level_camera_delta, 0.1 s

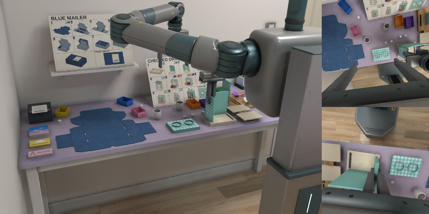R 271 635 1563, 0 100 0, -95 0 -32, 9. L 69 425 1527, 0 100 0, 95 0 33, 128. Base. Camera 762, 1 39 92, 100 -1 0

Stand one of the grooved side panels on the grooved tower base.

R500501501500500500519 L499500501500500500500 B500500500
